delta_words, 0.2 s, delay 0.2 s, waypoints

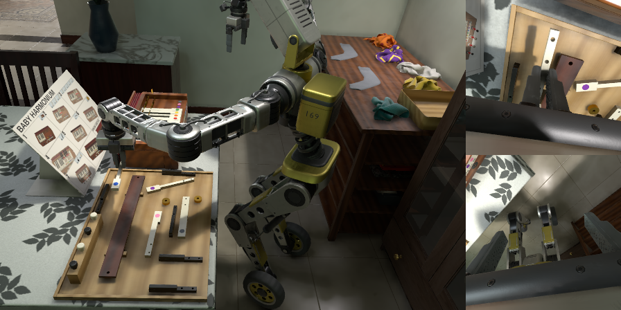R 43 490 1413, 0 100 0, 50 0 87, 110. L -336 733 890, 0 100 0, 100 0 8, 9. Base. Camera 824, 3 60 80, 100 -6 0

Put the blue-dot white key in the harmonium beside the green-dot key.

R right 1 L right 3 up 55 away 18 ccw 7 close 9
